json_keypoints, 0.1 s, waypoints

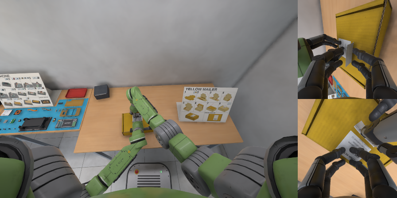R 506 89 90, 1 1 -100, -74 67 0, 9, tips 19 -12 146, 18 13 146, -18 12 146, -18 -13 146. L 421 76 119, 70 10 -71, -70 -9 -71, 23, tips 19 20 147, 18 -19 147, -18 -20 147, -18 20 146. Base. Head 0 55. Camera 100 -1 865, 57 0 -82, 0 -100 0
{"right": {"points": [504.6, 88.5, 209.8, 516.3, 79.7, 89.8, 495.2, 98.9, 89.8], "thumb": [18.8, -11.6, 146.0], "index": [18.4, 13.0, 146.3], "middle": [-18.4, 11.6, 145.9], "ring": [-18.4, -13.2, 146.1]}, "left": {"points": [336.6, 64.9, 203.9, 405.7, 74.4, 103.9, 436.0, 78.3, 134.6], "thumb": [18.9, 19.8, 146.6], "index": [18.4, -19.5, 147.0], "middle": [-18.4, -20.0, 146.9], "ring": [-18.4, 19.6, 146.4]}, "base": [0.0, 0.0, 0.000], "head": [-0.001, 0.960]}

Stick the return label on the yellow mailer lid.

{"right": {"points": [501.4, 86.8, 192.8, 508.4, 80.4, 72.7, 493.5, 93.8, 72.8], "thumb": [18.8, -7.1, 144.4], "index": [18.4, 5.5, 143.7], "middle": [-18.4, 5.1, 143.4], "ring": [-18.4, -5.7, 143.6]}, "left": {"points": [344.6, 67.0, 196.6, 414.0, 76.1, 96.8, 444.0, 80.1, 127.3], "thumb": [18.9, 20.0, 146.6], "index": [18.4, -19.6, 146.9], "middle": [-18.4, -20.2, 146.9], "ring": [-18.4, 19.7, 146.4]}, "base": [-0.2, -0.1, 0.000], "head": [0.003, 0.961]}
